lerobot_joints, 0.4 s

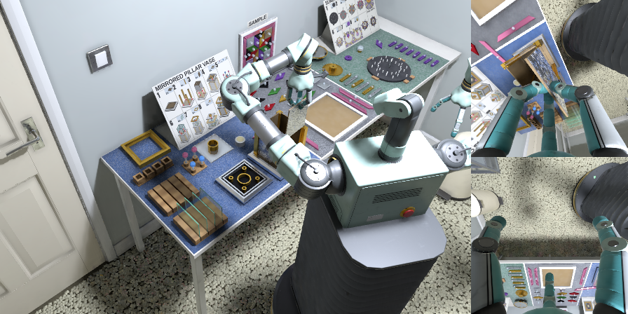R joints 120 88 -94 122 -132 144 70, 304 -452 254, 0 0 -100, 0 100 0, 142, tips 0 -82 147, 71 41 147, -71 41 147. L joints 107 31 -80 103 -116 131 -117, 440 123 311, -3 -2 -100, -83 -55 4, 0, tips 0 10 146, 5 -5 145, -6 -5 145. Torso joints 314. Base. Camera -705 610 1329, 67 -15 -73, -21 -98 1
{"right_j1.pos": 119.6, "right_j2.pos": 88.2, "right_j3.pos": -93.9, "right_j4.pos": 122.2, "right_j5.pos": -132.1, "right_j6.pos": 144.3, "right_j7.pos": 69.6, "right_grip.pos": 100, "right_thumb_x.pos": 0.0, "right_thumb_y.pos": -81.9, "right_thumb_z.pos": 146.7, "right_index_x.pos": 70.7, "right_index_y.pos": 40.8, "right_index_z.pos": 146.7, "right_middle_x.pos": -70.7, "right_middle_y.pos": 40.8, "right_middle_z.pos": 146.7, "left_j1.pos": 107.3, "left_j2.pos": 31.4, "left_j3.pos": -79.8, "left_j4.pos": 103.5, "left_j5.pos": -116.0, "left_j6.pos": 130.7, "left_j7.pos": -117.4, "left_grip.pos": 0, "left_thumb_x.pos": 0.0, "left_thumb_y.pos": 9.8, "left_thumb_z.pos": 146.1, "left_index_x.pos": 5.1, "left_index_y.pos": -4.7, "left_index_z.pos": 145.4, "left_middle_x.pos": -6.3, "left_middle_y.pos": -4.8, "left_middle_z.pos": 144.7, "t1.pos": 314.2, "forward.pos": 0.0, "left.pos": 0.0, "turn_left.pos": 0.0}

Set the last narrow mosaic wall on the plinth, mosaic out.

{"right_j1.pos": 119.6, "right_j2.pos": 88.2, "right_j3.pos": -93.9, "right_j4.pos": 122.2, "right_j5.pos": -132.1, "right_j6.pos": 144.3, "right_j7.pos": 69.6, "right_grip.pos": 100, "right_thumb_x.pos": 0.0, "right_thumb_y.pos": -81.8, "right_thumb_z.pos": 146.7, "right_index_x.pos": 70.7, "right_index_y.pos": 40.8, "right_index_z.pos": 146.8, "right_middle_x.pos": -70.7, "right_middle_y.pos": 40.8, "right_middle_z.pos": 146.8, "left_j1.pos": 104.8, "left_j2.pos": 32.2, "left_j3.pos": -79.4, "left_j4.pos": 104.7, "left_j5.pos": -116.3, "left_j6.pos": 128.7, "left_j7.pos": -116.5, "left_grip.pos": 3, "left_thumb_x.pos": 0.0, "left_thumb_y.pos": -5.8, "left_thumb_z.pos": 137.3, "left_index_x.pos": -11.8, "left_index_y.pos": 7.1, "left_index_z.pos": 132.6, "left_middle_x.pos": 9.9, "left_middle_y.pos": 5.8, "left_middle_z.pos": 132.8, "t1.pos": 314.2, "forward.pos": 0.0, "left.pos": -0.1, "turn_left.pos": 0.0}
